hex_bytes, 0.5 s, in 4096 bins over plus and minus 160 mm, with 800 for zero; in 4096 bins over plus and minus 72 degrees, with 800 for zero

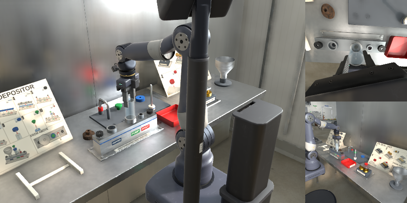R -114 562 1119, 1 100 -1, 47 0 88, 43. Base. Camera 1647, -1 45 89, 100 2 0

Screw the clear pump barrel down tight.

8047FD7FF8047FD7D2789800800800
